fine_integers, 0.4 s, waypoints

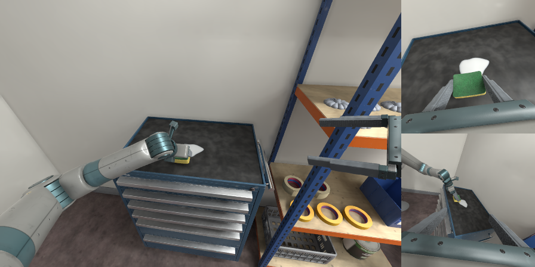R 523 -249 301, 51 77 -39, 86 -43 28, 128. L 690 182 47, 67 -3 -74, -3 -100 0, 86. Camera 142 11 572, 80 11 -59, 14 -99 0
52291,-24854,30051,-18762,-14122,-14668,12800,68950,18184,4712,29140,-488,11320,8561

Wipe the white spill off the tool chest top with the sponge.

52292,-24846,30046,-18763,-14132,-14677,12800,69016,18188,3672,29140,-506,11282,8500
